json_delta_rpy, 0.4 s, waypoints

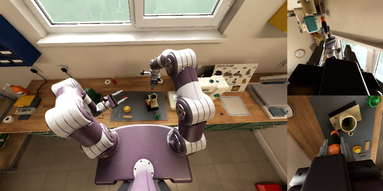R 487 -86 252, 2 0 -100, -100 7 -2, 30. L 394 146 263, 60 -80 -7, 76 54 35, 54. Base. Camera 10 0 889, 52 -1 -86, -2 -100 0

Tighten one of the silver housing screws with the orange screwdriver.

{"right": {"position": {"x": -0.3, "y": -0.2, "z": -2.8}, "rotation": {"roll": 0.5, "pitch": 0.7, "yaw": -13.0}, "grip": 0.00}}
